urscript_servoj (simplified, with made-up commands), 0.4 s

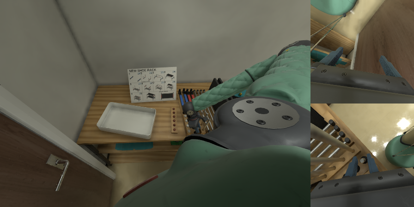R joints 66 87 -122 125 64 -75 23, 249 -551 872, -46 -20 -86, -41 91 0, 28. L joints -57 34 -15 122 -18 -34 37, 155 298 697, 49 -6 -87, 21 98 5, 110. Torso joints 898. Base. Head -38 50. Camera 113 -51 1653, 51 -40 -77, -62 -79 0
right: servoj([1.1506, 1.5185, -2.1308, 2.1817, 1.1159, -1.3139, 0.4050])
right: rq_move(189)
left: servoj([-0.9867, 0.5932, -0.2636, 2.1209, -0.3086, -0.5979, 0.6515])
left: rq_move(0)
set_torso([0.898])
set_base([0.000, 0.000, 0.0000])
set_head([-0.6666, 0.8696])

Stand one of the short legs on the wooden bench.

right: servoj([1.1505, 1.5186, -2.1304, 2.1848, 1.1084, -1.3140, 0.4127])
right: rq_move(254)
set_base([0.000, 0.000, 0.0006])
set_head([-0.6642, 0.8689])
